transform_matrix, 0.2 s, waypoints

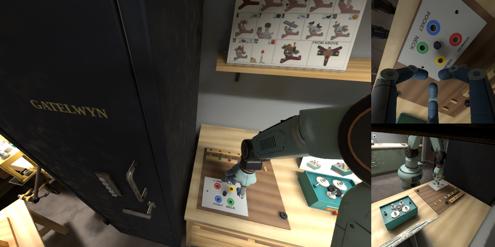R 382 56 953, 0 -1 -100, 100 1 0, 22, tips 0 -19 132, 16 10 132, -17 10 132. Base. Camera 53 227 1567, 74 15 -65, 20 -98 0
matrix: -0.011 1.000 0.000 0.382 1.000 0.011 -0.008 0.056 -0.008 0.000 -1.000 0.953; gripper: 0.022; thumb: 0.000 -0.019 0.132; index: 0.016 0.010 0.132; middle: -0.017 0.010 0.132
base: 0.000 0.000 0.000

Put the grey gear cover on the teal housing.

matrix: -0.019 1.000 -0.002 0.372 1.000 0.019 -0.001 0.090 -0.001 -0.002 -1.000 0.941; index: 0.016 0.009 0.132; middle: -0.016 0.009 0.132
